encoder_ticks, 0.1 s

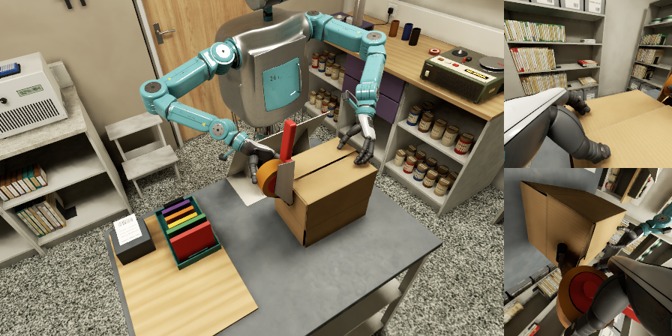R joints 56 84 -64 113 50 -14 -54, 546 -395 292, 91 -30 -28, 25 95 -19, 96, tips 12 -10 123, 24 109 121, 6 109 126. L joints 90 13 -99 72 75 -26 74, 590 -97 251, -9 -67 -74, -99 16 -2, 73, tips 19 -5 124, 21 -91 126, 7 -94 124. Torso joints 412. Base. Camera 1078 -793 972, -62 38 -69, 58 81 -7
2683,3007,1324,3332,2614,1893,1428,96,12,-10,123,24,109,121,6,109,126,3073,2197,923,2862,2897,1752,2895,73,19,-5,124,21,-91,126,7,-94,124,412,0,0,2048

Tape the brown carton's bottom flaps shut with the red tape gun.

2686,3000,1328,3339,2612,1886,1436,89,14,19,125,21,89,125,4,81,126,3067,2192,919,2853,2920,1745,2873,74,15,-3,125,21,-91,126,4,-92,125,411,0,0,2048
